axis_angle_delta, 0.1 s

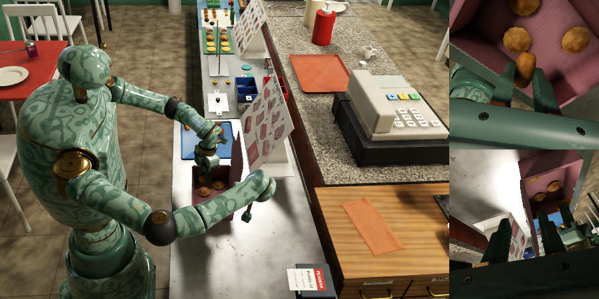R 566 -205 1063, -7 57 -82, -99 4 11, 35. L 451 25 937, -6 -4 -100, 45 -89 1, 23. Base. Camera 384 -1093 2045, 9 75 -66, 99 -10 3

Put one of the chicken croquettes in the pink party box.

right position: 0.0 0.0 0.0; rotation: 0.96 -0.26 -0.07 0.1
left position: 0.7 -5.0 -0.5; rotation: -0.66 -0.73 -0.18 0.5; gripper: 2.1
base: 0.0 0.0 0.0
